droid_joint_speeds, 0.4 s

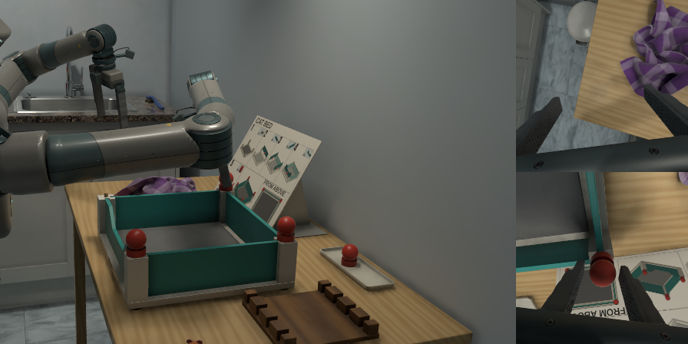R joints 96 16 -79 91 80 -99 -87, 676 -20 144, 28 -2 -96, 33 94 8, 54. L joints 125 69 -94 120 -79 110 -114, 477 434 238, 16 18 -97, 29 -95 -13, 128. Torso joints 534. Base. Camera 28 -1439 565, 45 86 -25, 89 -45 5

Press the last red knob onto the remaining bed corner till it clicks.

[0.07, -0.02, 0.04, -0.05, 0.06, -0.06, -0.03, 0.58, 0.00, 0.00, 0.00, 0.00, 0.00, 0.00, 0.00, 0.00, 0.000, 0.000, 0.000, 0.000]
